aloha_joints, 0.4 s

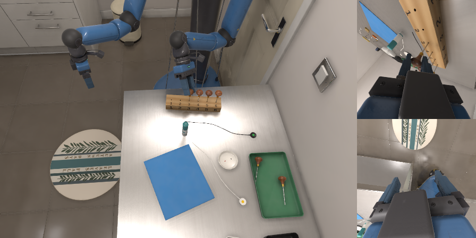R joints 15 29 87 0 -113 31, 586 -347 886, 5 -1 -100, -71 -71 -3, 94. L joints -34 4 116 -45 -101 -86, 493 124 910, 53 48 -70, -84 34 -41, 29. Torso joints 637. Base. Camera 1092 290 1757, -46 -16 -87, -37 93 2
[-0.593, 0.063, 2.028, -0.783, -1.766, -1.499, 0.31, 0.256, 0.509, 1.521, 0.004, -1.976, 0.532, 1.00, 0.637, 0.000, 0.000, 0.000]

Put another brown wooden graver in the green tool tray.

[-0.592, 0.088, 2.066, -0.793, -1.810, -1.545, 0.00, 0.256, 0.509, 1.521, 0.004, -1.976, 0.532, 1.00, 0.637, 0.000, 0.000, 0.000]
